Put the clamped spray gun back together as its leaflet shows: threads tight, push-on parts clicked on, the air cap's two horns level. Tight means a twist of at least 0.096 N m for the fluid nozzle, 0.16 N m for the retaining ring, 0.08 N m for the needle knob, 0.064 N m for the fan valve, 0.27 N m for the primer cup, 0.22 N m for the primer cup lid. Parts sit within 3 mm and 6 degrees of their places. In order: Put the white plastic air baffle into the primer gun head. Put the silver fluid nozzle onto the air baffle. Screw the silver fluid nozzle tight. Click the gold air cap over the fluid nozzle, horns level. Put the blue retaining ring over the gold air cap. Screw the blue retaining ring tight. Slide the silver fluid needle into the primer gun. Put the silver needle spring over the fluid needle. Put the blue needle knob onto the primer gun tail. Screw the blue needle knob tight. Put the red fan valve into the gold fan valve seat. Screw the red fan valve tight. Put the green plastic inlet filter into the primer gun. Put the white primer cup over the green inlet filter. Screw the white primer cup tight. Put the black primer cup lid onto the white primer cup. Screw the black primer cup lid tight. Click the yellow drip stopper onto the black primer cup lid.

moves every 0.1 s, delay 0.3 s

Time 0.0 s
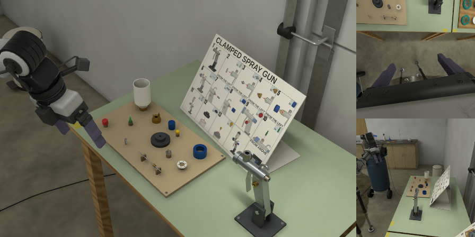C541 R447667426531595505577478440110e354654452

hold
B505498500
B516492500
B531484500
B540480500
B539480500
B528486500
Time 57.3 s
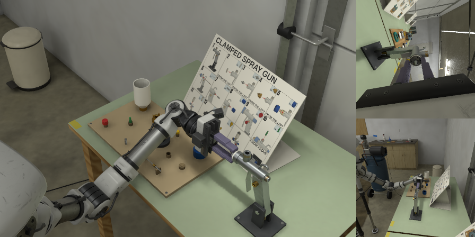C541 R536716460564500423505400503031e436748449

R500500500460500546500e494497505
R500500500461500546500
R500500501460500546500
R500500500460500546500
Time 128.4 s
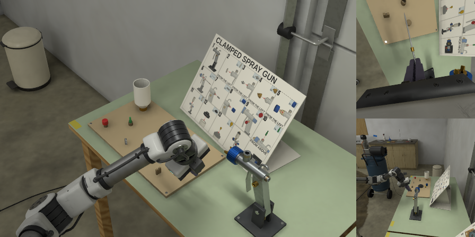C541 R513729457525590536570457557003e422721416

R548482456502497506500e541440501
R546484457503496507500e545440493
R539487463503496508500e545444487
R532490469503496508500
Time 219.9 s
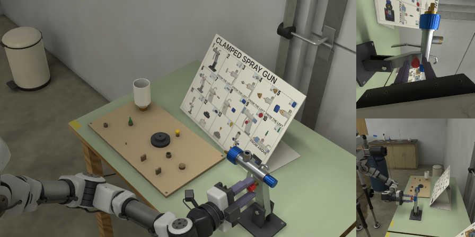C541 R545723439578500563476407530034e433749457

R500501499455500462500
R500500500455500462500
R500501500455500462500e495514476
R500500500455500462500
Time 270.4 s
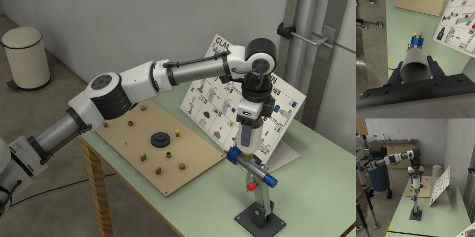C541 R542693454499600501554500584058e458663459

R499500500499560499500
R499500500499561499500e498501503
R499500501499561499500
R500500501499560499500
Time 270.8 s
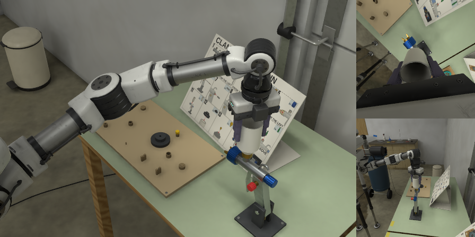C541 R542693454499600501599501517058e457663460

R500500501499560499513e499502502
R500500500499560499500
R500500500499557499500
R500500500499538499500
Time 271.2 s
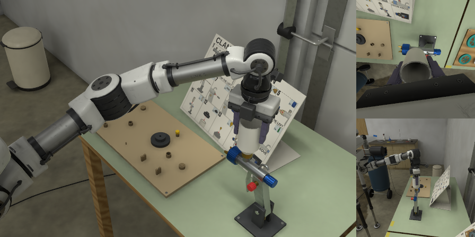C541 R542693454499600501579501439058e458664460

R500500500499512500500
R500501500499480500500e497497501
R500501500499456500500
R500500500500442500500
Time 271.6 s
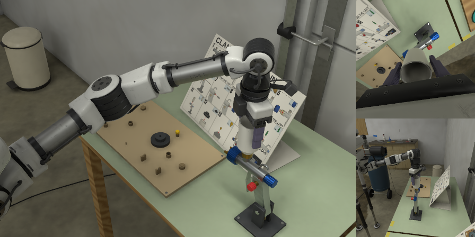C541 R542693454500600500527500404071e458665460

R500500500500439501500e500498499
R500500500499440501500
R500499500499440500500
R500500500500440500500e499499500
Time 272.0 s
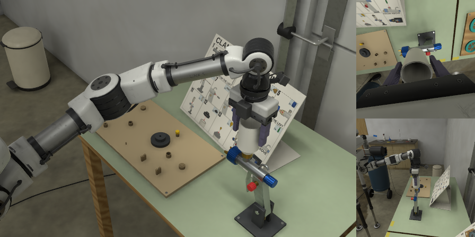C541 R542693454500600500576500435071e457665461

R500500500500440501500
R500500500499440501500
R500500500499439500500e498497501
R500500500500439500500
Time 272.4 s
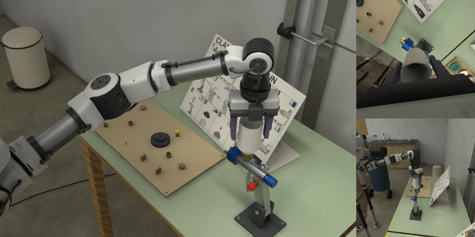C541 R542693454500600500599500512071e457664461

R500499500500440501500
R500500499499440501500e500498499
R500501500499440500500
R500500500500440500500
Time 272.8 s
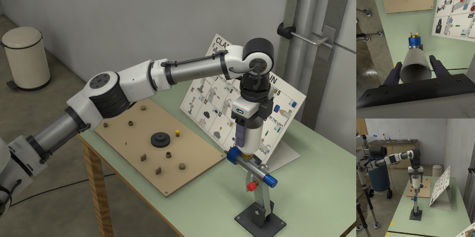C541 R542693454500600500557500582071e457663461

R500499500500440501500e499497498
R500500500499439501500
R500500500499439500500
R500500500499440500500e498499501
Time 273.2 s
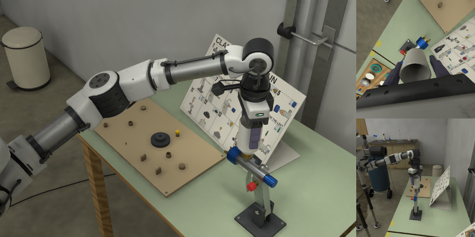C541 R542693454500600500479500598071e456663461

R500500500500440501500
R500500501500440501500e499494498
R500500500499440500500
R500499501499440500500
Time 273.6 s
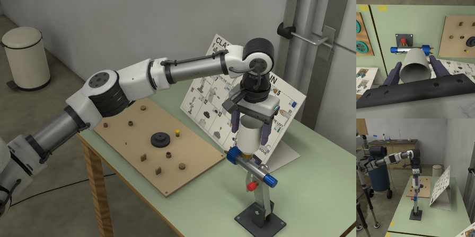C541 R542693454500600500413500550071e456662461

R500500500499440500482e499498500
R500500500500440501500
R500500500500443500500
R500500500500462500500
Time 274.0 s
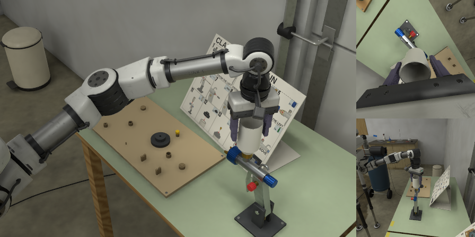C541 R542693454500600499405500470071e456661460

hold
hold
R500500500
R500500500500500500493
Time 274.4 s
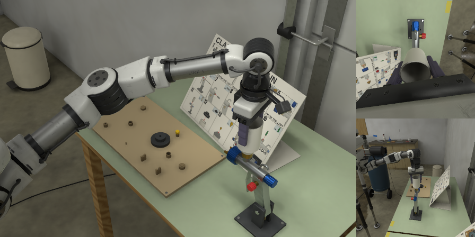C541 R542693454500600500442500419058e456660460

R500500500500500500504
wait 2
R500500500500523500500e500498500
R500500500500546500500
R500500500500559500500
R500500500501560500500e501501499
R500500500501561499500
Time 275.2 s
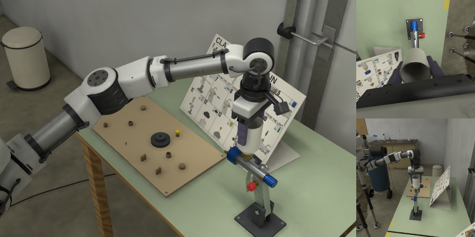C541 R542693454500600500421500439057e456660460

R500500500501561499500
R500500500501560499500e501503501
R500500500501560499500
R500500500501561498500
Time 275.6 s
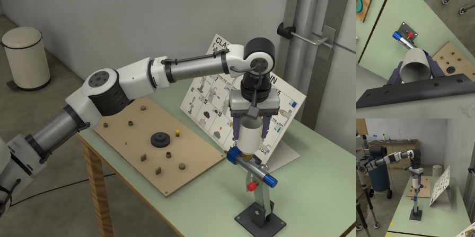C541 R542693454499600499400499507057e456661460

R499500500500561498500e498502504
R499500500500560498500
R499500500500560498500
R499500500500561498500e497502504
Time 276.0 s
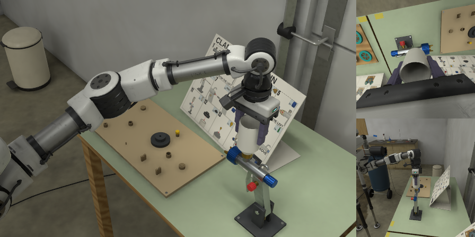C541 R542693454499600500438499578057e457662460

R499501500500561498500
R499501500500560498500
R499501500499560498500e497502505
R499501500499561498500
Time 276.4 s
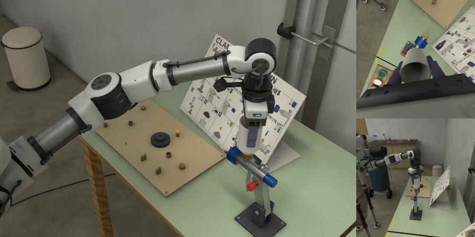C541 R542693454499600500516500599057e457663459

R499501501499561498500
R499501501499560498500e498503505
R499501501499560499500
R499501501499560499500
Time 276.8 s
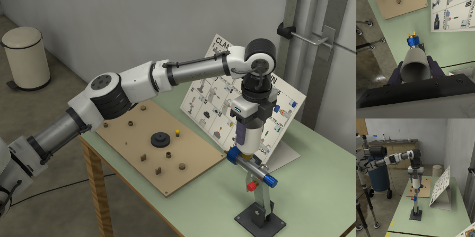C541 R542693454499600500584501555057e457663460

R500501501499561499500e499502502
R500501501499561499500
R500501501499560499514
R500501501499560499500e498502503
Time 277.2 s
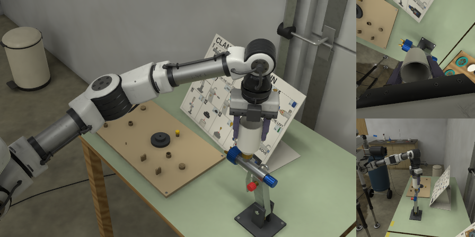C541 R542693454499600501597501476057e458664460

R500501501499557499500
R500501501499538499500
R500501500499512499500
R500499499499479500500
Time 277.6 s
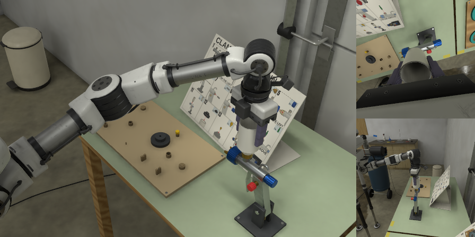C541 R542693454499600501547501412059e458665460

R500499499499455500500e499497500
R500500500499442500500
R500500500500439500500
R500500500500439501500e500498499
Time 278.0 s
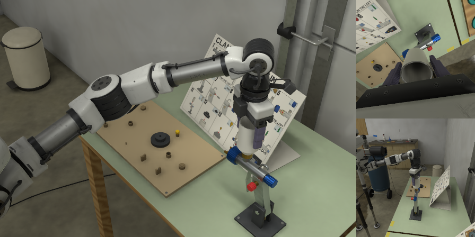C541 R542693454500600500544500410071e457665461

R500500500500439501500
R500500500499439500500
R500501500499439500500e500497500
R500500500499439501500
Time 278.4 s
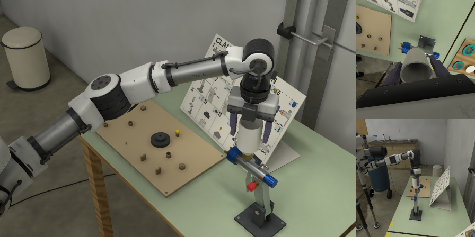C541 R542693454500600500596500472071e457665461

R500499500500439501500
R500499499500439500500e500498500
R500500500500439500500
R500500501499438500500
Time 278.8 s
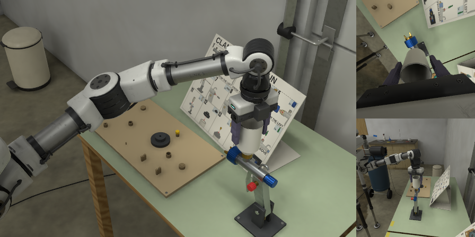C541 R542693454500600499585501553071e457664461

R500500500499439501500e500499499
R500500500499439501500
R500500500500439501500e499495499
R500500500500439500500
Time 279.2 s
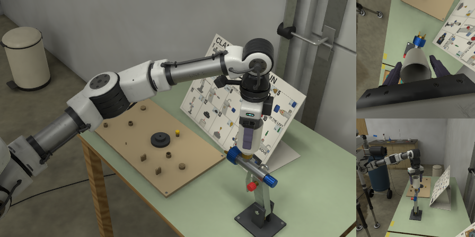C541 R542693454500600500516500599071e457663461

R500500500500439500500
R500500500499439500500e499497500
R500501500499439500500
R500500500499439500500
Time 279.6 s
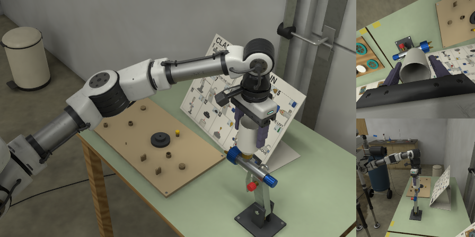C541 R542693454500600500438500578071e456662461

R500500500499439500481e499497500
R500499500499439501500
R500499500499442501500
R500500500500462500500
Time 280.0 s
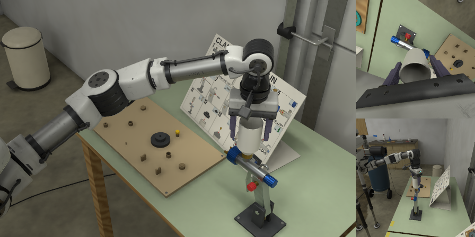C541 R542693454500600500400500505071e456662461

R500501500500484500500
R500500500
hold
R500500500500500500494
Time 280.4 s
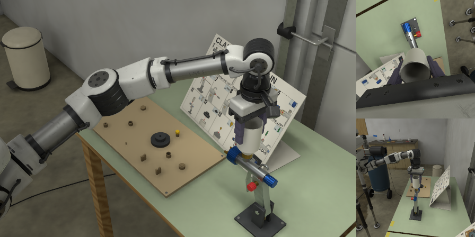C541 R542693454500600500417500444057e456661460

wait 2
R500500500500522500500e499498500
R500500500500543500500
R500500500501555499500
R500500500501555499500e500502501
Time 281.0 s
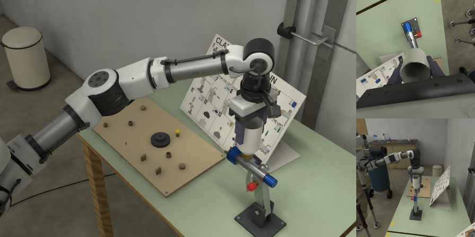C541 R542693454500600500417500444057e456661460

R500500500501556499500
R500500500501556499500
R500500500501556499500e500501501
R500500500501556498500
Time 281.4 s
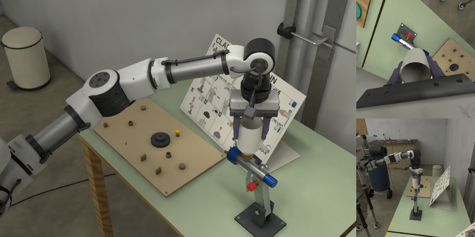C541 R542693454499600499401499515057e456661460

R500500500500556498500
R500500500500556498500e497503504
R500500500500556498500
R499500500500556498500
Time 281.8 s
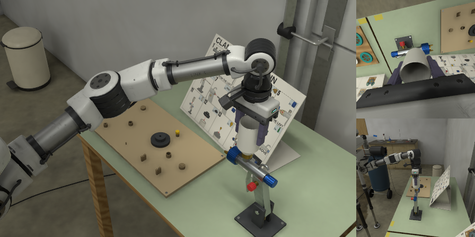C541 R542693454499600500439499579057e457662460

R499500500500556498500e497501504
R499500500500556498500
R499500500499556498500
R500500500499556498500e498502504
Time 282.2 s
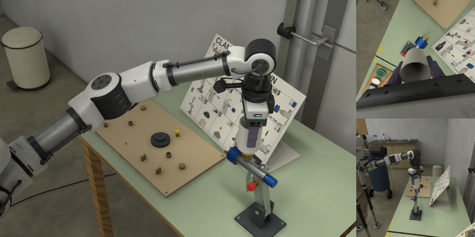C541 R542693454499600500512500599057e457663460

R499500500499556498500
R499500500499556498500
R499500501499556499500e498502503
R499500501499554499500
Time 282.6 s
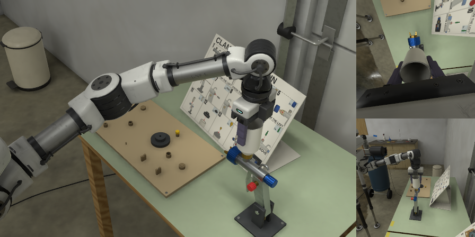C541 R542693454499600501577501563057e457664460

R500500500500491500500
hold
R499500500
hold
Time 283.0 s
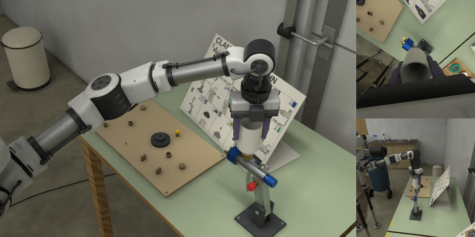C541 R542693454499600500600501500058e457664460

hold
R499500500501522500500
R499500500501542500500
R499500500501537500500e501499500
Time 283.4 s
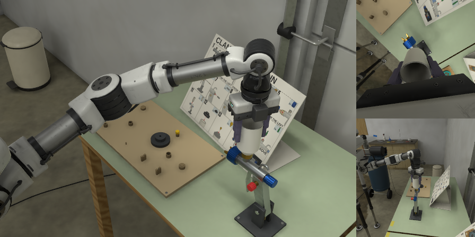C541 R542693454499600500596501528057e457665460

R500500500501518500500
R500500499500507500505
R499500499500505500492
hold
